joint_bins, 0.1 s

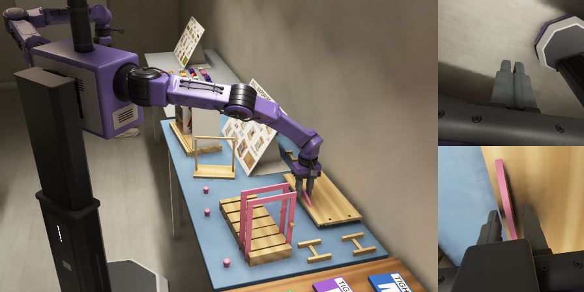R joints 87 66 41 52 -38 -60 -60, 435 -647 51, -1 0 -100, 76 -65 0, 30. L joints 152 72 32 112 -41 -105 -146, 444 370 348, 0 0 -100, -50 -87 0, 4. Torso joints 828. Base. Camera -804 -1130 962, 72 50 -49, 58 -82 1

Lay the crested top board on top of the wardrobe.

128 128 128 128 128 128 128 82 128 128 128 128 128 128 128 20 128 128 128 128
